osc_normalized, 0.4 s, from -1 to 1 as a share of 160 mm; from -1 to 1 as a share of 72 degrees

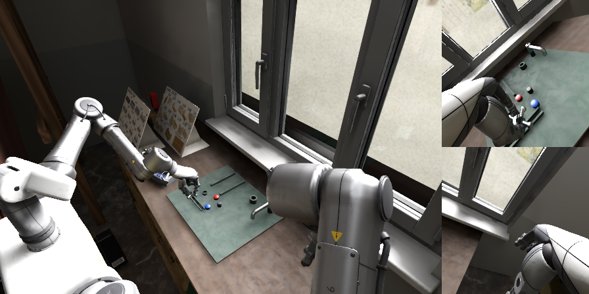R 454 -481 1224, 0 1 -100, 88 -48 0, 104, tips 9 -10 133, 25 112 135, 7 113 135, -11 113 131. L 556 150 877, 0 0 -100, -92 39 0, 8, tips 16 -33 134, 17 -66 135, 7 -49 68, -11 -47 60. Base. Camera 101 -566 1690, 55 61 -57, 71 -70 -5

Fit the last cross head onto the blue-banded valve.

[-0.001, 0.002, 0.002, 0.000, 0.000, 0.000, -1.00, 0.000, 0.000, 0.000, 0.000, 0.000, 0.000, 0.000, 0.000, 0.000, 0.000, 0.000, 0.000, 0.103, 0.570, 0.136, -0.003, -0.002, -0.071, 1.00, 0.000, 0.000, 0.000, 0.000, 0.000, 0.000, 0.000, 0.000, 0.000, 0.000, 0.000, 0.000, 0.000, 0.000, 0.000]
